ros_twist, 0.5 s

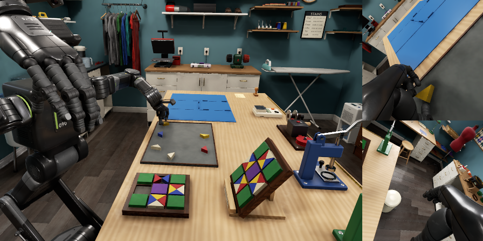R 555 -397 418, 0 0 -100, 100 0 0, 96, tips 15 -12 123, 21 106 124, 4 106 125, -13 107 122, -28 104 102. L 242 497 22, -1 4 -100, 12 -99 -5, 24, tips 16 -20 107, 17 -74 107, 6 -44 74, -10 -40 66, -21 -39 59. Camera 854 -631 540, -38 85 -36, 91 41 2

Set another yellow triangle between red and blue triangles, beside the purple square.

right_twist: {linear: {x: 0.000, y: 0.000, z: 0.000}, angular: {x: 0.00, y: 0.00, z: 0.00}}
right_gripper: {position: 0.096}
right_thumb: {thumb_x: 0.000, thumb_y: 0.000, thumb_z: 0.000}
right_index: {index_x: 0.000, index_y: 0.000, index_z: 0.000}
right_middle: {middle_x: 0.000, middle_y: 0.000, middle_z: 0.000}
right_ring: {ring_x: 0.000, ring_y: 0.000, ring_z: 0.000}
right_little: {little_x: 0.000, little_y: 0.000, little_z: 0.000}
left_twist: {linear: {x: -0.001, y: 0.002, z: -0.010}, angular: {x: 0.01, y: 0.00, z: 0.01}}
left_gripper: {position: 0.015}
left_thumb: {thumb_x: 0.002, thumb_y: -0.009, thumb_z: 0.000}
left_index: {index_x: 0.002, index_y: 0.011, index_z: 0.000}
left_middle: {middle_x: 0.000, middle_y: 0.000, middle_z: 0.000}
left_ring: {ring_x: 0.000, ring_y: 0.000, ring_z: 0.002}
left_little: {little_x: -0.001, little_y: 0.000, little_z: 0.002}
